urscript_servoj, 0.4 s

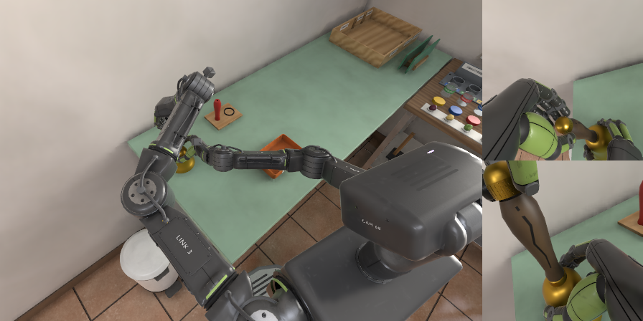R joints 62 1 -75 67 7 -52 129, 647 142 61, 39 70 -61, 88 -48 0, 54, tips 15 10 124, 24 77 125, 7 82 126, -10 43 56, -22 41 51. L joints 95 17 -81 67 53 -97 82, 644 135 214, 1 -1 -100, -79 -61 -1, 24, tips 15 -28 124, 22 -67 125, 3 -68 126, -12 -62 122, -28 -63 110. Torso joints 413. Base. Camera 56 287 855, 47 -34 -82, -51 -86 7
servoj([1.0787, 0.0098, -1.3151, 1.1671, 0.1230, -0.9079, 2.2431]) # right
rq_move(112) # right
set_thumb([0.015, 0.010, 0.124]) # right
set_index([0.024, 0.077, 0.125]) # right
set_middle([0.007, 0.082, 0.126]) # right
set_ring([-0.010, 0.043, 0.056]) # right
set_little([-0.022, 0.041, 0.051]) # right
servoj([1.6628, 0.2949, -1.4169, 1.1669, 0.9229, -1.6977, 1.4261]) # left
rq_move(190) # left
set_thumb([0.015, -0.028, 0.124]) # left
set_index([0.022, -0.067, 0.125]) # left
set_middle([0.003, -0.068, 0.126]) # left
set_ring([-0.012, -0.062, 0.122]) # left
set_little([-0.028, -0.063, 0.110]) # left
set_torso([0.413])
set_base([0.000, 0.000, 0.0000])

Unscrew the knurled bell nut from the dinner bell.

servoj([1.0881, 0.0129, -1.3119, 1.1753, 0.1366, -0.9196, 2.2364]) # right
rq_move(151) # right
set_thumb([0.016, 0.031, 0.121]) # right
set_index([0.023, 0.067, 0.123]) # right
set_middle([0.007, 0.073, 0.124]) # right
set_ring([-0.011, 0.042, 0.056]) # right
set_little([-0.021, 0.041, 0.052]) # right
servoj([1.6384, 0.5238, -1.3578, 1.3014, 1.2154, -1.2669, 0.5735]) # left
rq_move(182) # left
set_thumb([0.015, -0.026, 0.124]) # left
set_index([0.021, -0.068, 0.125]) # left
set_middle([0.004, -0.068, 0.125]) # left
set_ring([-0.012, -0.068, 0.122]) # left
set_little([-0.028, -0.071, 0.110]) # left
set_torso([0.406])
set_base([0.000, 0.000, -0.0001])
